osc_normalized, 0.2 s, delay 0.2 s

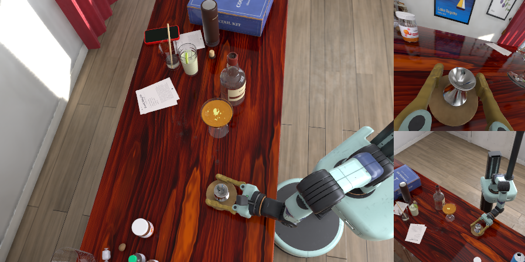R 386 -212 33, 50 -82 -28, -86 -52 0, 66. Camera 476 -14 923, -16 -40 -90, -81 58 -11

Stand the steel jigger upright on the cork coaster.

[-0.039, 0.067, 0.133, 0.000, 0.000, 0.000, -0.32]
